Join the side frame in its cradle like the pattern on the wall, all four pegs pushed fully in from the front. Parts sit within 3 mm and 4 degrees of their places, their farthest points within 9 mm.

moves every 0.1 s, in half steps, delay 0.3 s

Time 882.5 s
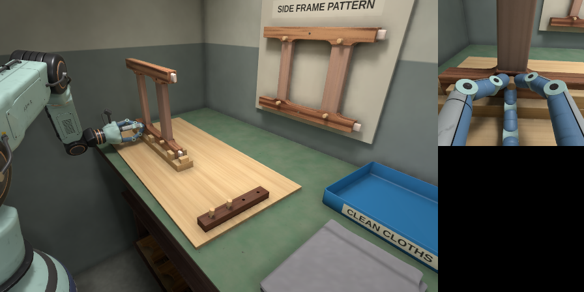C526 R418597496579500561555542428008t500489645i510508645m489505646e389525412

R499500499t500499500i499500500m501500500
R499500499t500498500i502501500m498501500
R499500499t500496500i503502500m497502500
R499500499t500489500i510505500m491506500
R494500497t500482500i514507500m486509500
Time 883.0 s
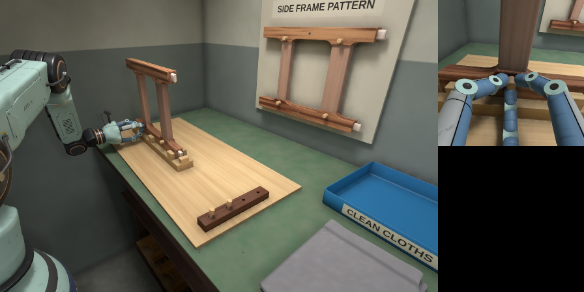C526 R418597495579501561556540427011t500487646i511508646m488506646e389525412

R485500490t500486500m489507500
R481498480500500503500i507503501m490506501
R495482466501508510500i503501501
R513464452502516517500t500500501m496503501
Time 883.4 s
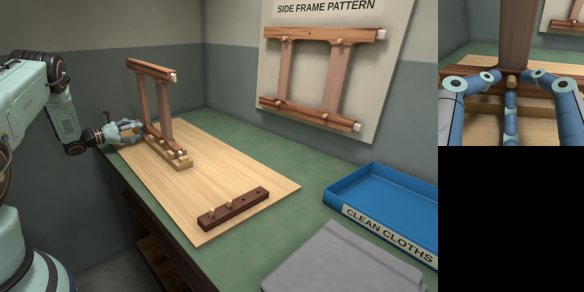C526 R417597495579501561556540427034t500473646i521513646m479511646e389525412

R534456437501524527500i501500500m499501500
R552460424499530537500m501500500
R562466414499532542500
R566474407497534547500m501499500
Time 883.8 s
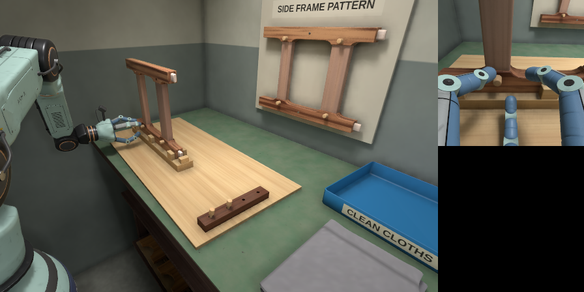C526 R417592486583508555546545424046t500469646i526515647m472516647e388517410

R568480403497538547500
R568484403499540548500
R568488406500540547500
R573490406502544545500
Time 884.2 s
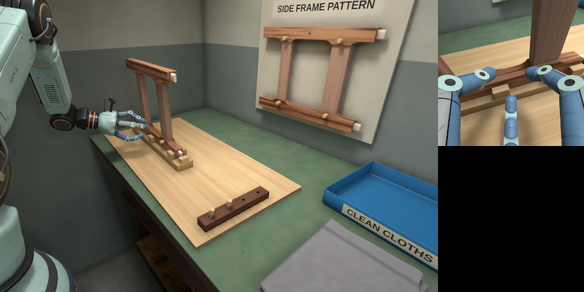C526 R430586466587536534511554417045t500470647i526515647m473516647e396494401

R577492410504546545500
R579494417507548543500
R580496421509550538500
R581498426510550537500
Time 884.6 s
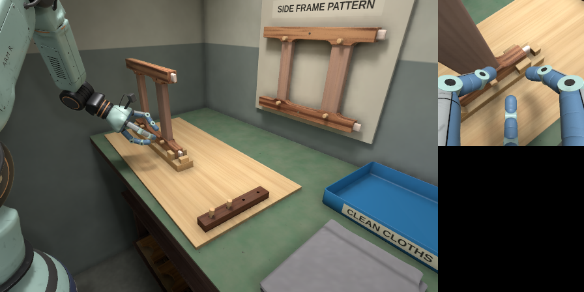C526 R445584444577563510467552421045t500470647i526515647m473515647e409477389

R581498429512550533500
R580498430512552530500
R580500430515554527500
R578502434515552524500
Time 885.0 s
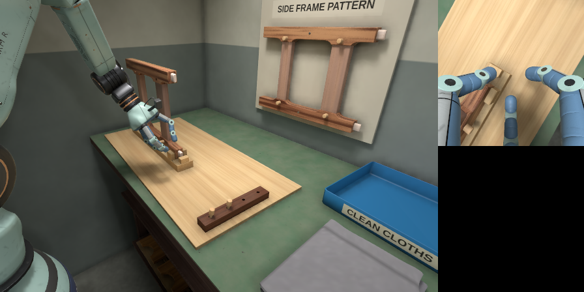C526 R461584426555583492428542445045t500470647i526515647m473515647e423467376

R574502435515552522500
R572504434516556520500
R570506434515556519500
R571506433517556517500
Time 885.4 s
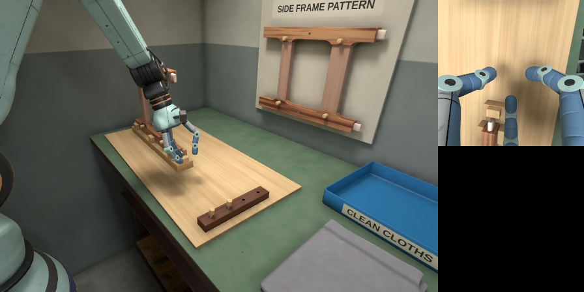C526 R476585412535592485408531478045t500470647i526515647m473515647e433464366

R567508434517556515500
R564508437518554513500
R561508439517552512500
R555510442514552509500
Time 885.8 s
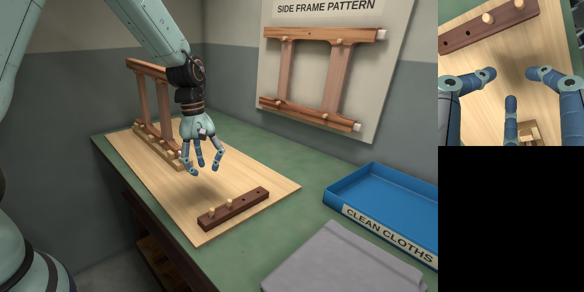C526 R492586396512599488405515528045t500470647i526515647m473515647e442463359

R544510450510544505500
R534512463507534502500
R517522481504518502500
R504530496
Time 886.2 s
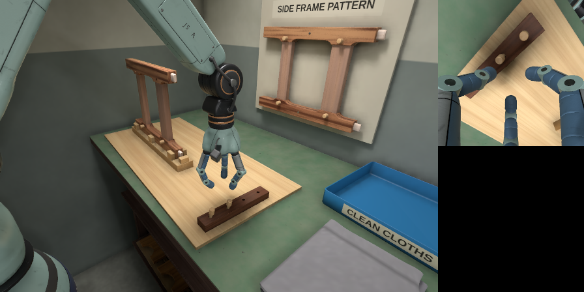C526 R504589383501600497423502564045t500470647i526515647m473515647e450464353

R500522500
hold
hold
hold
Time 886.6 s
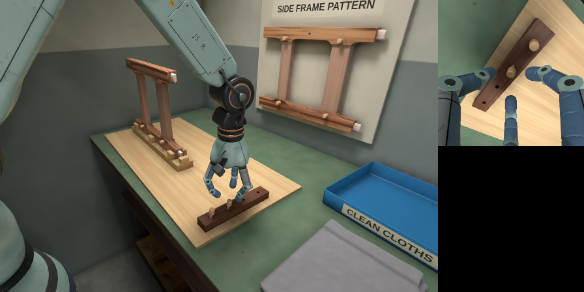C526 R508593379500600500431500573045t500470647i526515647m473515647e454467352

R500516503t500507500i495497500m505497500
R501530501t500513500i490494500m510494500
R500530500t500513500i490494500m510494500
R500522500t500513500i489494500m511494500
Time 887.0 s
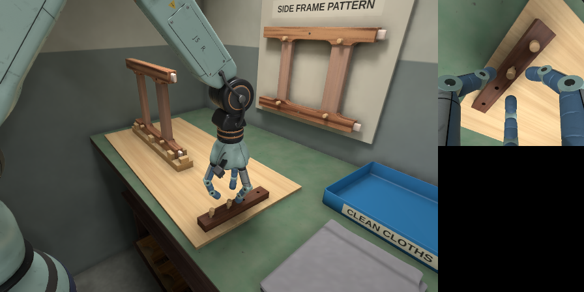C526 R508594379500600500431500572045t500470647i526515647m473515647e455467353

R500512500t500506500i490495500m510495500
Rt500505500i495497500m505497500
Rt500502499i498499499m502499499
Rt500507497i493496496m506496496
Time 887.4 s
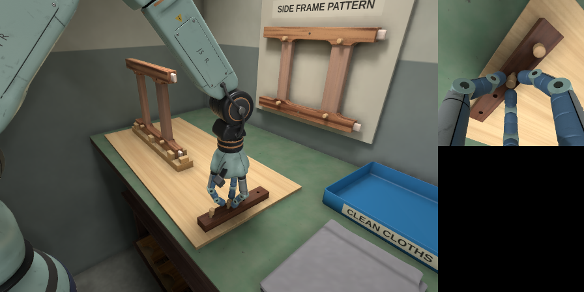C526 R508600379500600500431500572020t500484647i517509647m483509647e458470355

Rt500511494i488493492m512493492
Rt500511494i486492491m514492491
Rt500511494i485492491m515492491
Rt500508496i489494494m510495494
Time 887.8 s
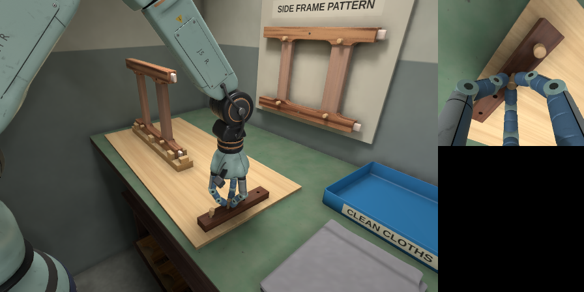C526 R508600379500600500431500572011t500488647i512507647m488507647e458470355

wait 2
R500484500m511494494
R499468501
R495460510503498497500
R488458522507494493500
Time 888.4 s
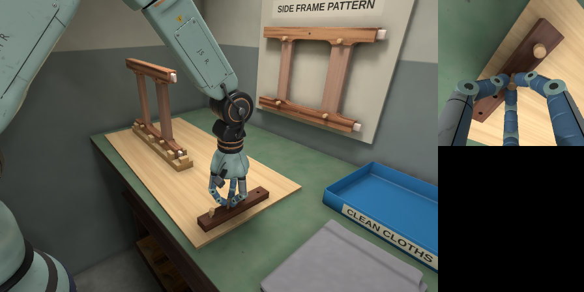C526 R508600379500600500431500572009t500490646i511506646m488507646e458470355

R473466547516488485500
R457476571526484475500
R440478588533480466500i488494494m512495494
R434476587534478460500t500510495i486493492m514494493
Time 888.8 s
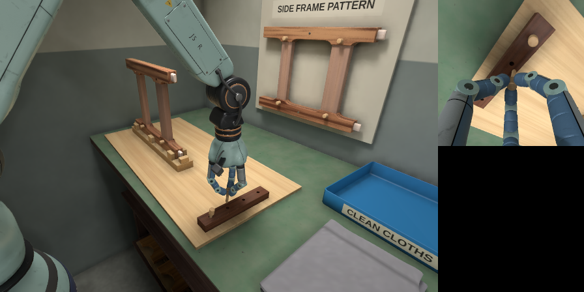C526 R507592382503600502430500571009t500490646i511507646m488507646e452465352

R453482558523486470500t500511494i485492491m515493492
R472488532513492482500i484492490m516492491
R481492524510494490500t500509495i486493492m513493493
R484492521507496490500t500507497i488495494m511495495
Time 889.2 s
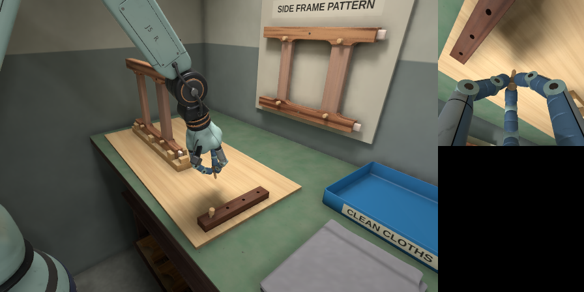C526 R496587400524594525420505560009t500490646i511507646m489507646e439459350

R483492517505496490500
R483492517505496490500m511495494
R484492518505498490500
R484492518505498490500
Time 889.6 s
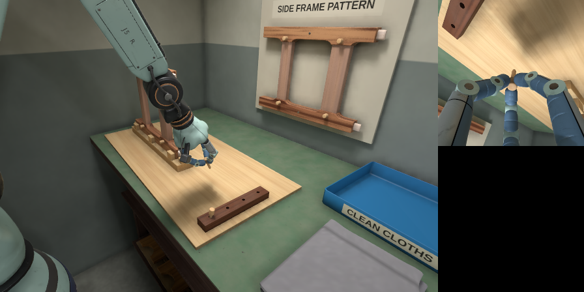C526 R492585405533589533419509557009t500490646i511507646m489507646e436457350

R484492518506496492500
R477490522507494487500
R455476543512492472500
R428460563517490457500
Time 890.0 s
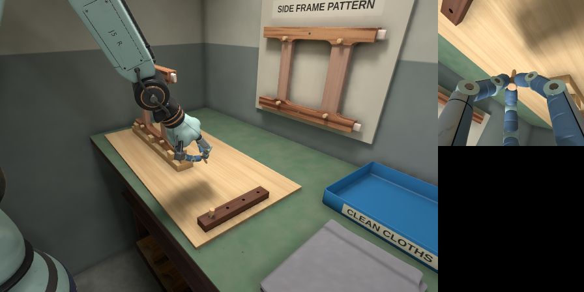C526 R488583409539584537418514556009t500490646i511507646m489507646e433457350

R413448566517488448500t500508496i488494493m512495494
R411442560515490449500t500510495i486493492m514494493
R412440556514492451500t500511494i484492491m515493491
R411438551513492452500i484492490m516492491
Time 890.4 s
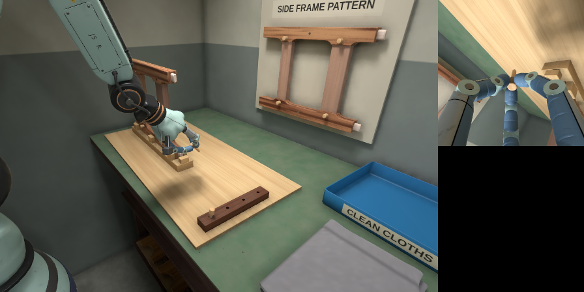C526 R479577419553571546419526552009t500490646i511507646m489507646e429456351

R411436549511494454500
R412434547511496454500
R417434546511498456500
R421436545508498459500
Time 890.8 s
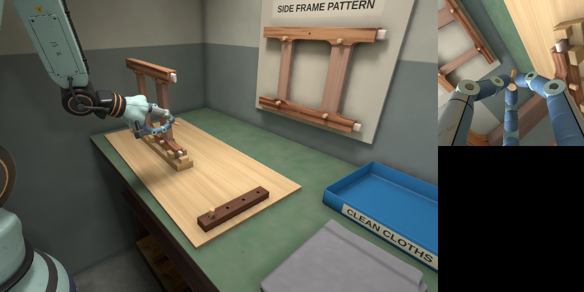C526 R463565430570546555428548551008t500490646i511507646m489507646e421458359

R434442541508498465500
R452448537508498471500
R481466532505498482500
R502484526503498492500
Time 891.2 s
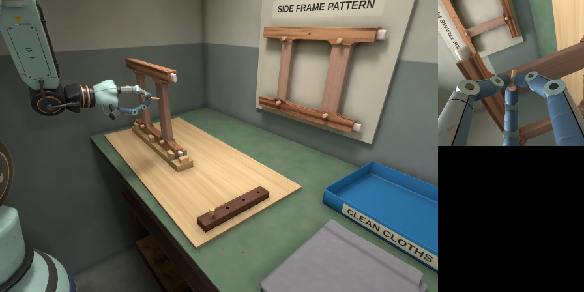C526 R443548441579514559448567553008t500490646i511507646m489507646e411461368

R508494514t500509495i486494492m514494492
Rt500507497i488495494m512496495
Rm512496494
hold
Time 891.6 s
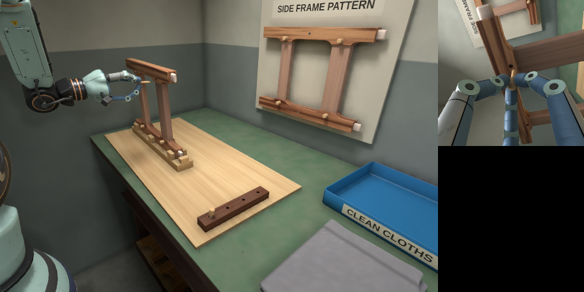C526 R437539448580500560458573555008t500490646i511507646m489507646e408464372

R501500501
R507498504
R513496505t500506497i488495494m511496495
R513496507
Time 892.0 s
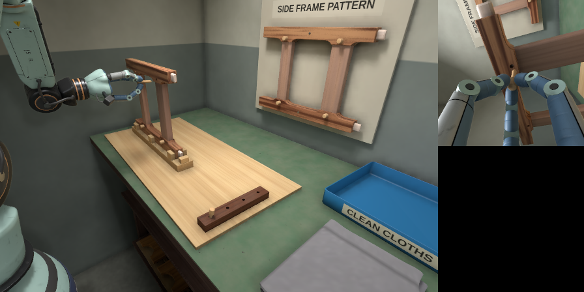C526 R438539449580500561458572555009t500490646i511508646m489508646e408464372

R512498510501500501500i489496494
R510498510514500512500t500505497
R508498509530500523500
R511498509542500535500
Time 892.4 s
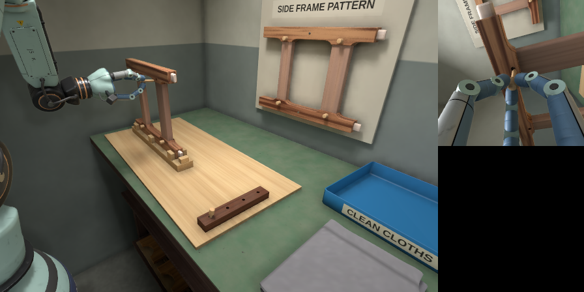C526 R440538450579500561458572555009t500490646i511508646m489508646e409464372

R515498507548502545500
R520498509557502554500t500508496i486494493m514494493
R520498509564502558500t500509495i484493491m515493491
R518500510569504564500t500511494i482492490m517492490
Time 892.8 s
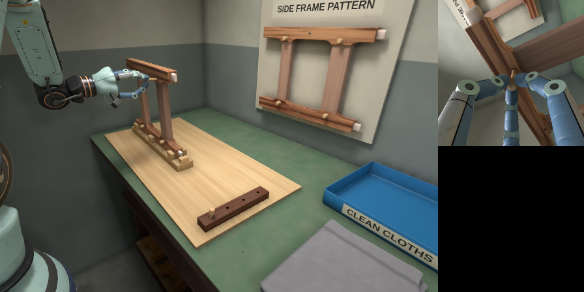C526 R442538452580500561450557565009t500490646i511508646m489508646e411464372

R515500510575506570500
R513502507580508570500t500510495
R508504506583510570500i483493490m516493491
R507504507586510570500
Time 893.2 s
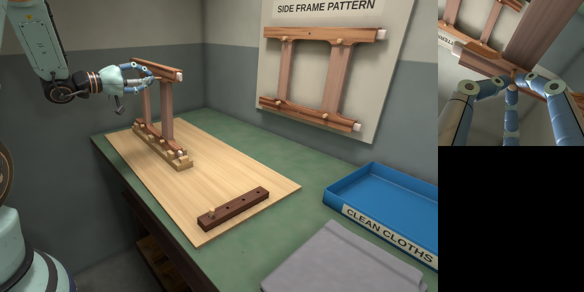C526 R446538454579506560440490580008t500491645i511508646m489508646e413462370

R504504507584510569500
R504504507587510569500
R504504507586512567500
R503502509586512567500
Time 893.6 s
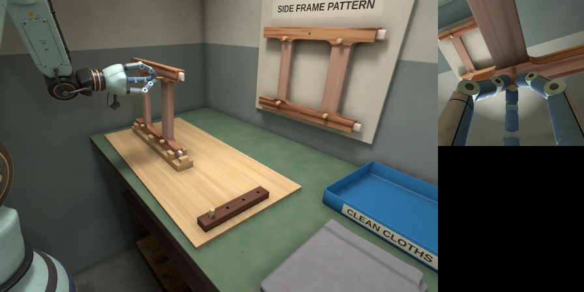C526 R448538455579510560469421553008t500491645i511508646m489508646e414462369

R503500509587510569500
R504500507587510569500
R506498506586512567500
R506498506587512566500
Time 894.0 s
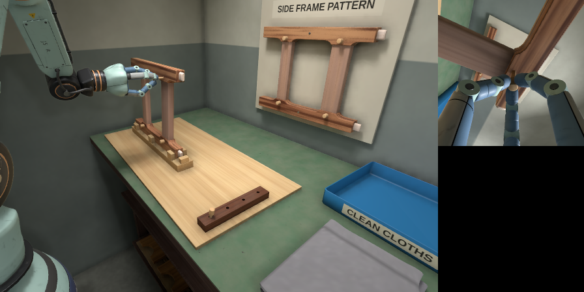C526 R448539456579510560519402491008t500491645i511508646m489508646e414462370

R506498506589512567500
R507498504587510569500
R507498504586510567500
R508498503589512567500
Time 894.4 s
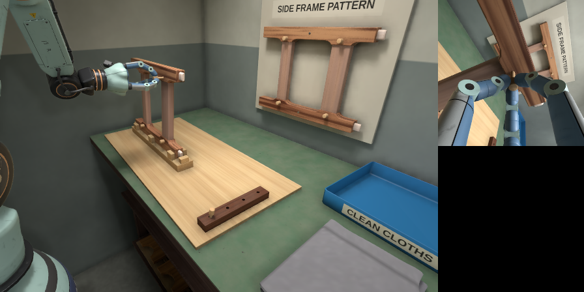C526 R448539457579510560556448435008t500491645i511507646m489508646e414463370

R507500504586512567500t500509495i482494490
R506500503586512567500
R507500502586512567500
R508500503587512569500
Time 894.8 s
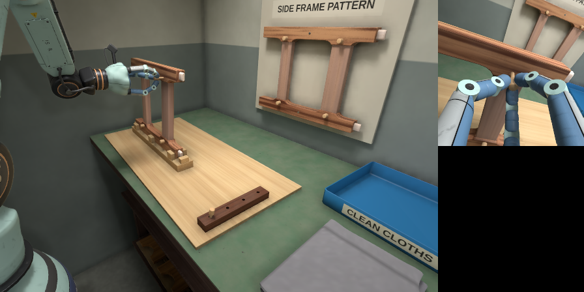C526 R448538458579510560556529422008t500491645i511507646m489508646e414462370

R508502503587512569500
R506502503586512567500
R506502503579510560500
R506502503550506538500
